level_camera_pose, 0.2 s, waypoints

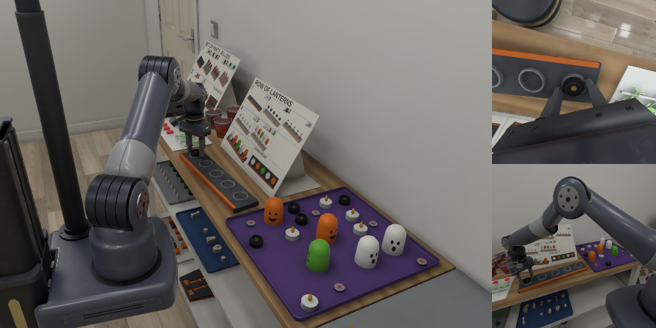R -169 699 1354, 0 100 0, -83 0 56, 47. Base. Camera 738, 1 48 87, 100 -2 0
R458675589500600500417500556047 B500500500

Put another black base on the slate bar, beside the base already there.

R459671587500600500416500555047 B500499500
